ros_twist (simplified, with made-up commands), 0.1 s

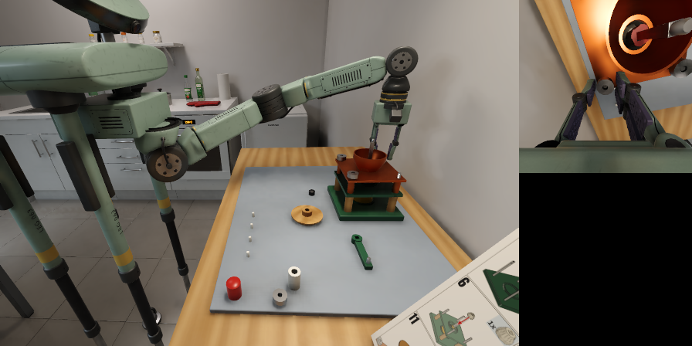R 862 57 155, 0 0 -100, -97 24 0, 33. Base. Camera 551 -617 429, -7 89 -45, 100 6 -4

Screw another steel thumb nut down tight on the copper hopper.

twist: {linear: {x: 0.000, y: 0.000, z: 0.000}, angular: {x: 0.00, y: 0.00, z: 2.25}}
gripper: {position: 0.033}
cmd_vel: {linear: {x: 0.000, y: 0.000}, angular: {z: 0.00}}
